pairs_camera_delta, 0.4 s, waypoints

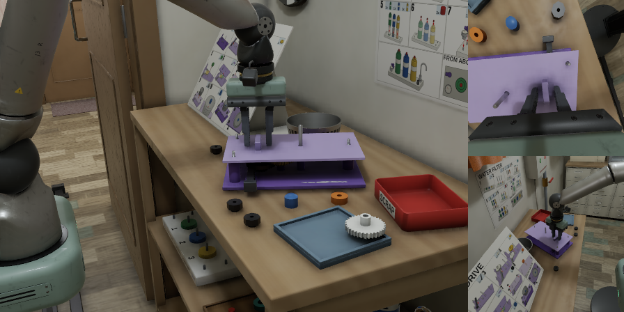R 48 -33 1026, 5 93 36, -100 2 8, 32. Base. Camera 1214, -5 -93 -35

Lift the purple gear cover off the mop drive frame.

position x=+0 y=+0 z=+0 rotation rx=-0.1 ry=+0.2 rz=-0.4 grip=-32 | base forward=+0 left=+0 turn_left=+0.0
